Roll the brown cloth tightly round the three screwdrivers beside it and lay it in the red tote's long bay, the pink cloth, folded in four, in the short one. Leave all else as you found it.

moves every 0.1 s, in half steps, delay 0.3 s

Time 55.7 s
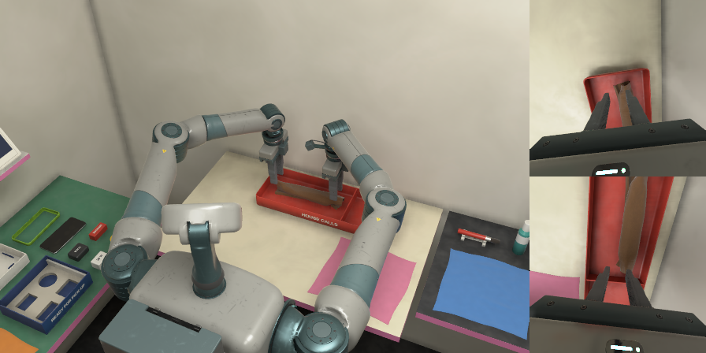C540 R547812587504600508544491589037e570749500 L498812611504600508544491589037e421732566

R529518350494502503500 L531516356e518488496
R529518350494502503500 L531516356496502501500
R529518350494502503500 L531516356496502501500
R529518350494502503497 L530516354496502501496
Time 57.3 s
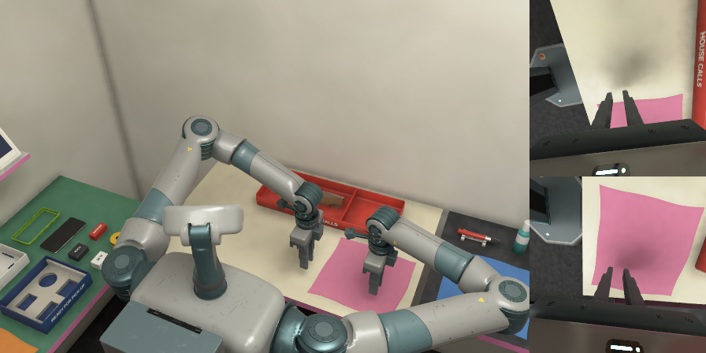C540 R567822494501600501548499588024e622758429 L520822520500600501548499588024e449727557

R500500480497500500500
hold
hold
hold
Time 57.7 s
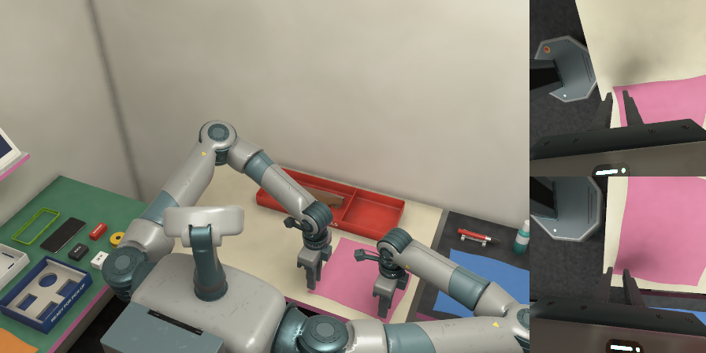C540 R569824481500600501549499587024e624758417 L522824507500600500548500587024e457728554

R507516513e500504506 L500516497
R514534525e499508513 L499534496
R513546527e499516513 L497546497
R508546517 L496546499
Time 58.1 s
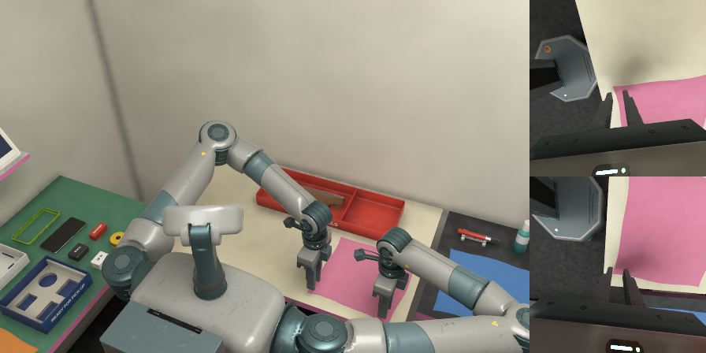C540 R569824482500600500549500587024e624758417 L522824507500600500549500587024e457728554

R501534507 L497534500
R499522501 L497522497
hold
L497504500
